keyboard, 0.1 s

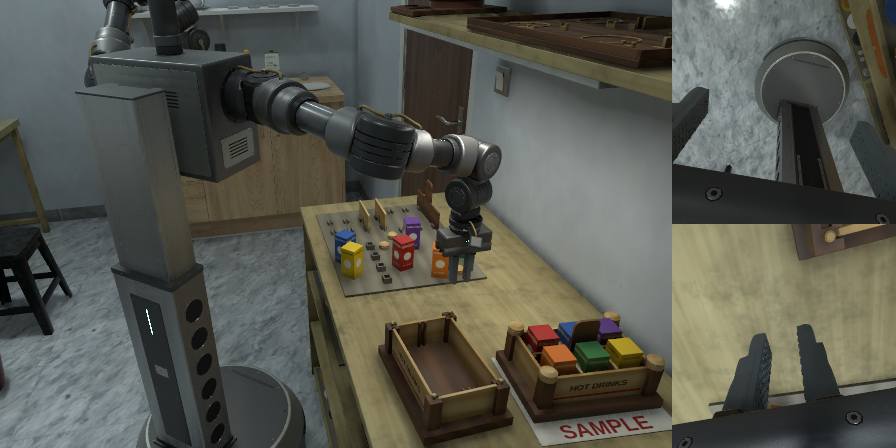R 265 626 946, 0 100 0, -97 0 -24, 22. L -428 387 1578, 0 100 0, 88 0 -47, 110. Base. Camera 770, -1 46 89, 100 2 0

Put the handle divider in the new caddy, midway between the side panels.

R> d1 w8
